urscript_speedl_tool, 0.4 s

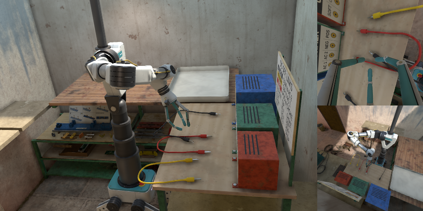R 49 780 1348, 41 89 -19, -75 44 50, 37, tips 0 -25 200, 22 12 200, -22 12 200. Base. Camera 867, -5 43 90, 99 11 0

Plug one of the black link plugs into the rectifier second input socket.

speedl(in_tool([0.025, -0.029, -0.008, 0.10, 0.11, 0.01]), a=5)
rq_move(201)
set_thumb([0.000, 0.000, 0.000])
set_index([0.000, 0.000, 0.000])
set_middle([0.000, 0.000, 0.000])
set_base([0.000, 0.000, 0.000])
